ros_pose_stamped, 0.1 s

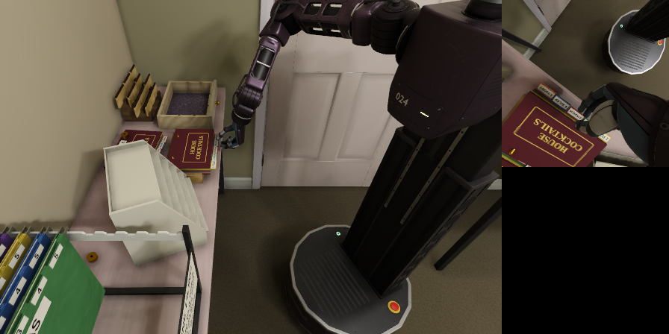R 421 -394 828, 75 -35 -56, -49 26 -83, 12, tips 13 27 104, 20 52 105, 5 52 105, -8 34 55, -18 32 50. Base. Camera 662 337 1466, -31 -64 -70, -91 41 3
pose: {position: {x: 0.4210, y: -0.3944, z: 0.8281}, orientation: {x: -0.463, y: 0.752, z: -0.392, w: 0.259}}
gripper: {position: 0.0124}
thumb: {thumb_x: 0.0127, thumb_y: 0.0269, thumb_z: 0.1043}
index: {index_x: 0.0199, index_y: 0.0519, index_z: 0.1049}
middle: {middle_x: 0.0051, middle_y: 0.0518, middle_z: 0.1050}
ring: {ring_x: -0.0084, ring_y: 0.0338, ring_z: 0.0555}
little: {little_x: -0.0181, little_y: 0.0324, little_z: 0.0501}
base: {forward: 0.0000, left: 0.0000, turn_left: 0.000}

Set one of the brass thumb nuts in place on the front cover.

pose: {position: {x: 0.4146, y: -0.3958, z: 0.8440}, orientation: {x: -0.401, y: 0.800, z: -0.372, w: 0.244}}
gripper: {position: 0.0122}
thumb: {thumb_x: 0.0127, thumb_y: 0.0270, thumb_z: 0.1043}
index: {index_x: 0.0199, index_y: 0.0521, index_z: 0.1047}
middle: {middle_x: 0.0052, middle_y: 0.0518, middle_z: 0.1050}
ring: {ring_x: -0.0085, ring_y: 0.0335, ring_z: 0.0549}
little: {little_x: -0.0179, little_y: 0.0324, little_z: 0.0502}
